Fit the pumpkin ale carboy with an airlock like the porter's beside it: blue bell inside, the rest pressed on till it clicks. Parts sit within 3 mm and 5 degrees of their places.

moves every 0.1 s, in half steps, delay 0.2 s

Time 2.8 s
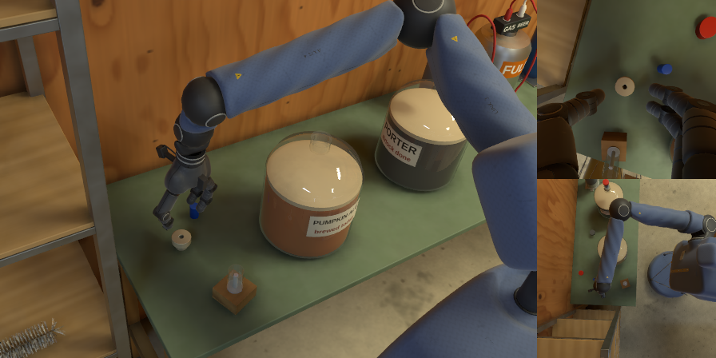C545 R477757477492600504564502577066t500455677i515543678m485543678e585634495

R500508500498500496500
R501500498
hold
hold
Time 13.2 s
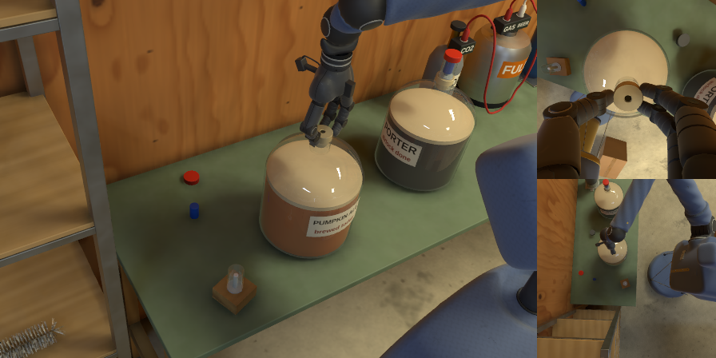C545 R551708496501600502563498577034t500471676i515528678m485527678e655591486

R500520500
R500524500
R500524500
R500526500
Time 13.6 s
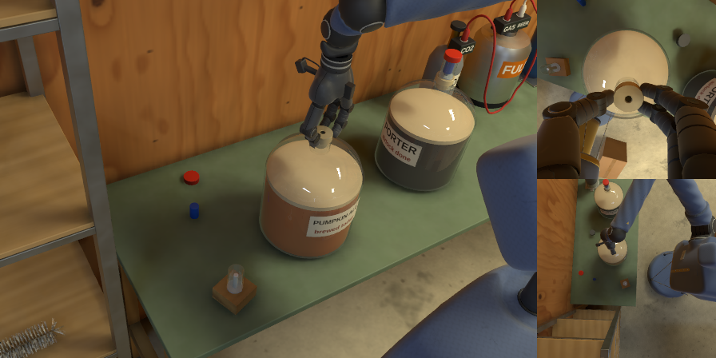C545 R551708496501600502563498577034t500472675i515529677m485527677e655591486

hold
R500526500
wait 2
R498516499
R499508497
R499502497
R499496497
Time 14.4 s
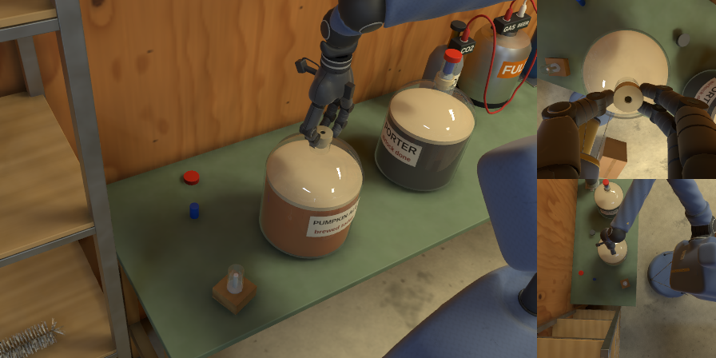C545 R551708496502600502563497577034t500472675i515528677m485527677e655591486

R499494497
R499492497
hold
R499492497
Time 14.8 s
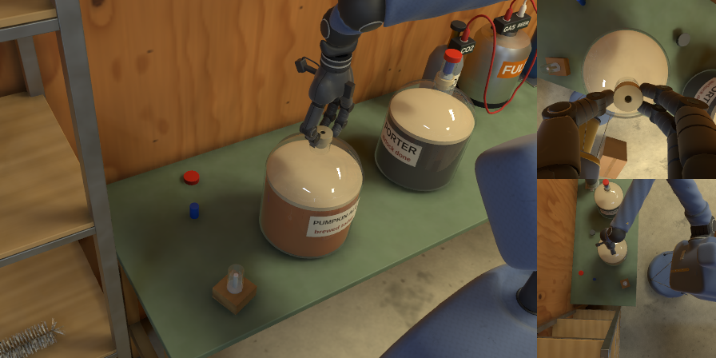C545 R551708496502600502563498577034t500471675i515528677m485527677e655591485

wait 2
R499494497t500518494i500486496m500487496
R499496497t500500499i500499500m500499500
Rt500499500i500501500m500501500
R499498497t500498500i500503500m500503500
Rt500498500i500504500m500504500
Rt500492500i500508500m500510500
Rt500486500i500512500m500514500
